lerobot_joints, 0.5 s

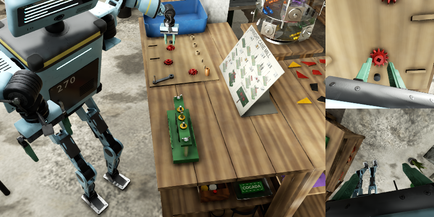R joints 0 136 33 110 132 -81 38, 408 -303 390, 0 0 -100, 0 -100 0, 110. L joints 109 128 -114 83 -87 65 -109, 33 756 57, 1 1 -100, -89 -46 -1, 40. Torso joints 462. Base. Camera 981 -477 1012, -46 54 -71, 79 61 -4
{"right_j1.pos": 0.0, "right_j2.pos": 135.7, "right_j3.pos": 32.8, "right_j4.pos": 110.0, "right_j5.pos": 132.0, "right_j6.pos": -80.8, "right_j7.pos": 37.7, "right_grip.pos": 100, "left_j1.pos": 109.2, "left_j2.pos": 128.3, "left_j3.pos": -114.1, "left_j4.pos": 82.9, "left_j5.pos": -86.8, "left_j6.pos": 65.1, "left_j7.pos": -108.5, "left_grip.pos": 36, "t1.pos": 461.7, "forward.pos": 0.0, "left.pos": 0.0, "turn_left.pos": 0.0}

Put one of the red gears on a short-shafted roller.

{"right_j1.pos": 0.1, "right_j2.pos": 135.7, "right_j3.pos": 32.8, "right_j4.pos": 110.0, "right_j5.pos": 132.0, "right_j6.pos": -80.8, "right_j7.pos": 37.7, "right_grip.pos": 100, "left_j1.pos": 111.4, "left_j2.pos": 126.3, "left_j3.pos": -119.2, "left_j4.pos": 80.5, "left_j5.pos": -86.6, "left_j6.pos": 61.6, "left_j7.pos": -108.7, "left_grip.pos": 36, "t1.pos": 461.7, "forward.pos": -0.1, "left.pos": 0.2, "turn_left.pos": 0.0}
